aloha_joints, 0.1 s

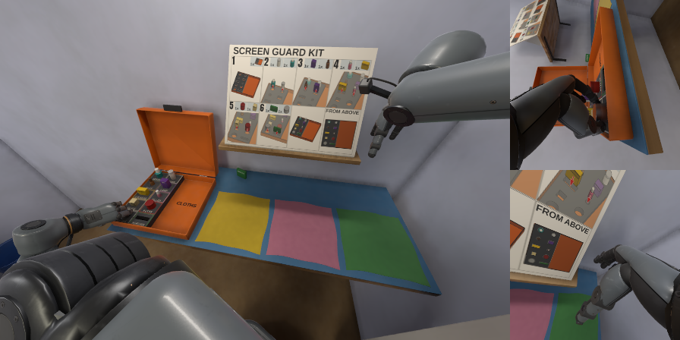R joints 142 39 -126 99 106 -46 76, 629 5 377, 0 0 -100, 100 0 0, 96, tips 17 -13 122, 29 106 123, 6 107 125, -18 107 121. L joints -46 26 53 72 -57 65 32, 138 701 53, 52 51 -69, -80 57 -18, 19, tips 16 -21 124, 25 -68 125, 6 -45 64, -14 -43 57. Torso joints 667. Base. Head 35 42. Camera 119 48 628, 61 43 -67, 57 -82 0
[-0.803, 0.458, 0.921, 1.265, -0.990, 1.133, 0.563, 0.20, 0.016, -0.021, 0.124, 0.025, -0.068, 0.125, 0.006, -0.045, 0.064, -0.014, -0.043, 0.057, 2.476, 0.687, -2.196, 1.723, 1.849, -0.798, 1.333, 1.00, 0.017, -0.013, 0.122, 0.029, 0.106, 0.123, 0.006, 0.107, 0.125, -0.018, 0.107, 0.121, 0.667, 0.000, 0.000, 0.000, 0.610, 0.733]

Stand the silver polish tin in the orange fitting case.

[-0.804, 0.458, 0.921, 1.267, -0.989, 1.133, 0.564, 0.04, 0.017, -0.026, 0.123, 0.024, -0.063, 0.124, 0.006, -0.044, 0.064, -0.013, -0.043, 0.057, 2.476, 0.688, -2.196, 1.724, 1.849, -0.798, 1.333, 1.00, 0.017, -0.013, 0.122, 0.029, 0.106, 0.124, 0.006, 0.107, 0.125, -0.018, 0.107, 0.121, 0.667, 0.000, 0.000, 0.000, 0.610, 0.733]
